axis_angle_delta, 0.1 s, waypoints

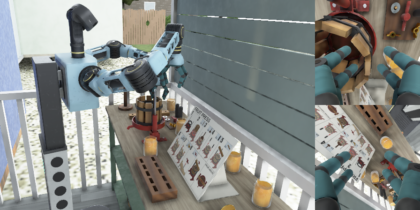R 389 -333 434, 0 0 -100, -62 79 0, 57, tips 19 -37 131, 19 37 132, -19 36 131, -19 -36 131. L 544 70 226, 0 0 -100, 99 -16 0, 55, tips 19 35 132, 19 -36 131, -19 -26 131, -19 26 132. Base. Camera -222 -1306 742, 45 82 -34, 88 -48 2

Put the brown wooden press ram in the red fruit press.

right position: -0.1 0.0 0.0; rotation: -0.29 0.32 -0.90 0.6; gripper: 5.7; thumb: 0.0 0.0 0.0; index: 0.0 0.0 0.0; middle: 0.0 0.0 0.0; ring: 0.0 0.0 0.0
left position: -1.1 2.7 5.0; rotation: 0.36 -0.05 0.93 0.5; gripper: 3.1; thumb: 0.0 -1.0 0.0; index: 0.0 1.3 0.0; middle: 0.0 0.3 0.0; ring: 0.0 -0.5 0.0
base: 0.0 0.0 0.0
